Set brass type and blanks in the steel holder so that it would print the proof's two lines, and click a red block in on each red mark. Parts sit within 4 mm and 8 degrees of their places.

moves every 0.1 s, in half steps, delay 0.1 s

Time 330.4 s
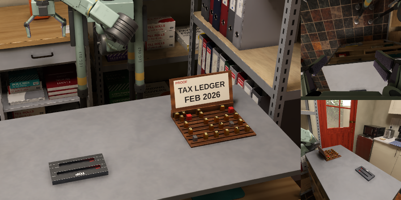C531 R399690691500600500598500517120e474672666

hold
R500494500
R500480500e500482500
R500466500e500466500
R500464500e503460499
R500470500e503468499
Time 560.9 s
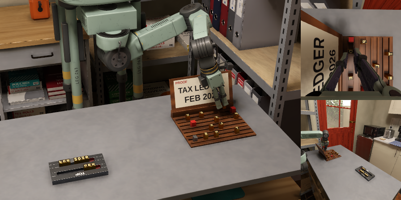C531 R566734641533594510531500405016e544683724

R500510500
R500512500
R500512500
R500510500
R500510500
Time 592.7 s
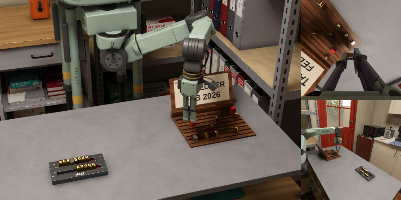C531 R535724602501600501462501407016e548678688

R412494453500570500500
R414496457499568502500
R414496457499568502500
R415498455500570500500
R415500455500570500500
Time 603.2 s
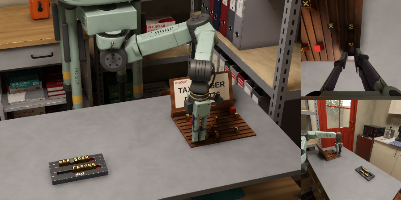C531 R541741598500600500530500405019e549681688

hold
hold
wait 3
R500482500
R500462500
R493450496500506500500
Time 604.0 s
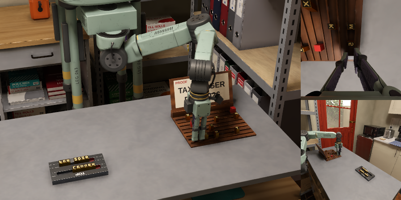C531 R541740598500600500530500405016e549680688

R480448491500518500500
R456454480500534500500
R432462469500550500500
R417474463501562498500
R412480460501568498500
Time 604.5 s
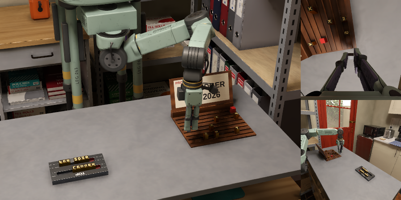C531 R532728594500600500508500400016e546676683

R416486462500568500500
R419488464501568503500
R421492465501570503500
R425494465500570500500e487518438
R429496467500568500500
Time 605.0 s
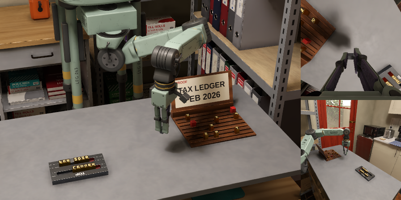C531 R510724584500600501446500416016e543676667

R429496467499568502500
R429496467499568502500
R429498467500570500500
R431500468500568500500
R428500469500570500500
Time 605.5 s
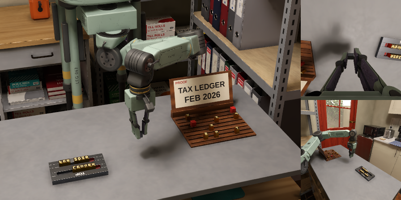C531 R493723576500600501409500459016e537680650

R428500469497570501500
R426502468497572501500
R427502466500570500500
R425504465500568500500
R424506464500568500500
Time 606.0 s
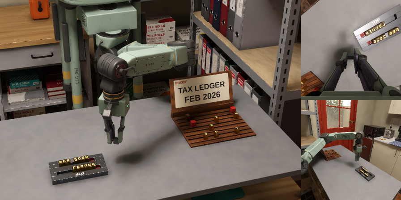C531 R471723567500600500404500529016e526683635

R423508466499568502500
R417510463499570502500
R416514462499568502500
R417518463498562499500
R429522467498552499500
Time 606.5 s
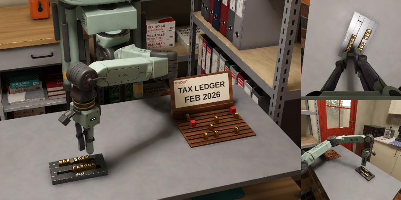C531 R450725557500600501441499580016e510686620

R446526477499540502500
R465528485499528502500
R483524493499516502500
R495518497
R500510500500502500500
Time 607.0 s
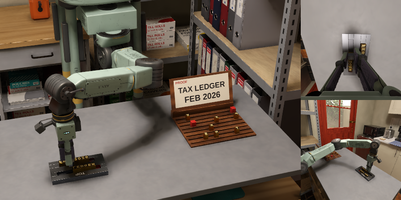C531 R437732551500600500470500596016e499690613

hold
hold
hold
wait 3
R498502499498500499500
R497504501496500500500
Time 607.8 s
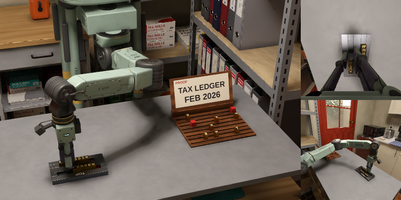C531 R437733551500600500471500596016e499691613

R499508502494500499500
R501510503494500499500
R499510502495500497500
R500510500495500497500
R500510500
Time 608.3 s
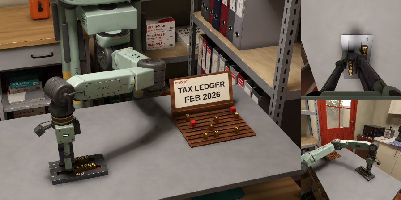C531 R436735551502600495472505596016e501691614

R502510501497500501500
R500510500
R500510500
R500510500
R500510500503500499500
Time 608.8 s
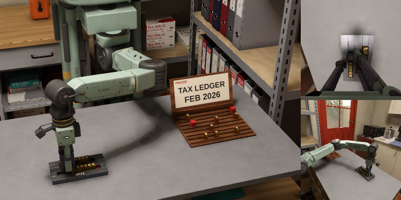C531 R437738552502600493472507596016e502692614

R500510500504500500500
R500508500506500501500
R500506500
R500502500
hold
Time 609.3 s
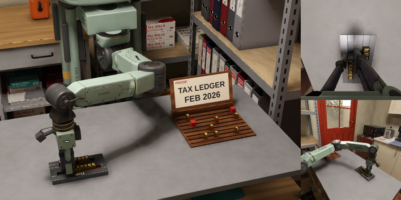C531 R437740551502600497472504596016e502694614

hold
R500500500500500500510
R500500500500500500507
hold
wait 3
R502484501
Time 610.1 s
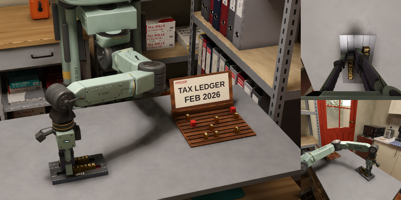C531 R437740551502600497472504596023e502694614

R505466503500496500500
R518458512499486502500
R537460523499476502500e536488522
R562468537502464501500
R579474546502454501500
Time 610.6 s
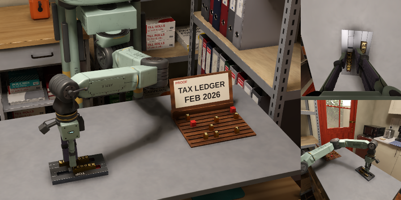C531 R441733554501600496462504593023e505690616

R587478553501446503500
R591482555501442503500
R589486554502438501500
R592488556502434501500
R591490555502434501500
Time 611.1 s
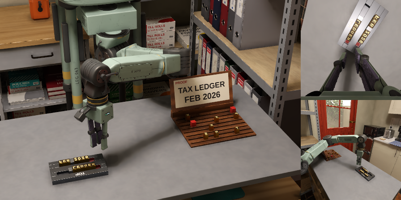C531 R463727568501600497423503563023e525687632

R589492554501432503500
R589494554502430501500
R585494552503432502500e546494578
R585494549502432501500e540496577
R585496549502432501500
